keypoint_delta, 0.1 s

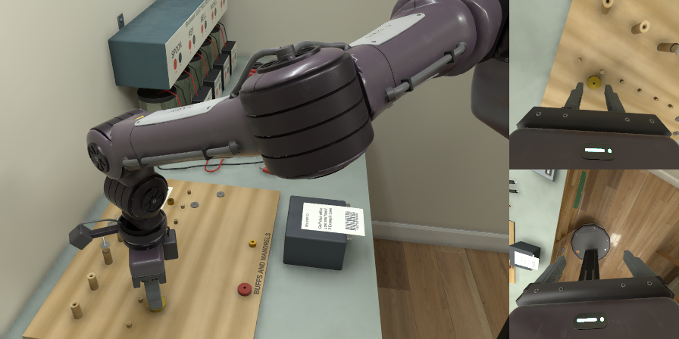R 461 313 857, 0 100 0, 95 0 30, 110. L -157 586 488, 0 100 1, -23 -1 97, 41. Base. Camera 635, 1 58 82, 100 -1 0

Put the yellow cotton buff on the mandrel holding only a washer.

R500500500500500500500500500 L500511500 B500500500
